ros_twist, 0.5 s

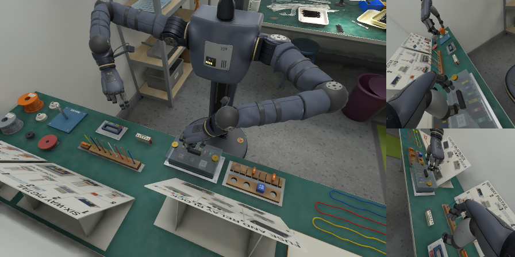R 453 -291 210, 0 0 -100, 74 68 1, 36, tips 15 21 124, 23 72 125, 7 73 126, -10 40 66, -21 39 59. L 501 42 143, 0 0 -100, -13 99 0, 34, tips 15 -22 124, 24 -71 126, 6 -72 125, -10 -40 66, -21 -39 60. Base. Camera 905 204 796, -57 -24 -79, -37 93 -2

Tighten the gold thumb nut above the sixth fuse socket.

right_twist: {linear: {x: 0.000, y: 0.000, z: 0.000}, angular: {x: 0.00, y: 0.00, z: 0.00}}
right_gripper: {position: 0.036}
right_thumb: {thumb_x: 0.000, thumb_y: 0.000, thumb_z: 0.000}
right_index: {index_x: 0.000, index_y: 0.000, index_z: 0.000}
right_middle: {middle_x: 0.000, middle_y: 0.000, middle_z: 0.000}
right_ring: {ring_x: 0.000, ring_y: 0.000, ring_z: 0.000}
right_little: {little_x: 0.000, little_y: 0.000, little_z: 0.000}
left_twist: {linear: {x: -0.002, y: -0.126, z: -0.001}, angular: {x: 0.01, y: 0.01, z: 0.68}}
left_gripper: {position: 0.034}
left_thumb: {thumb_x: 0.000, thumb_y: 0.000, thumb_z: 0.000}
left_index: {index_x: 0.000, index_y: 0.000, index_z: 0.000}
left_middle: {middle_x: 0.000, middle_y: 0.000, middle_z: 0.000}
left_ring: {ring_x: 0.000, ring_y: 0.000, ring_z: 0.000}
left_little: {little_x: 0.000, little_y: 0.000, little_z: 0.000}
cmd_vel: {linear: {x: 0.000, y: 0.000}, angular: {z: 0.000}}
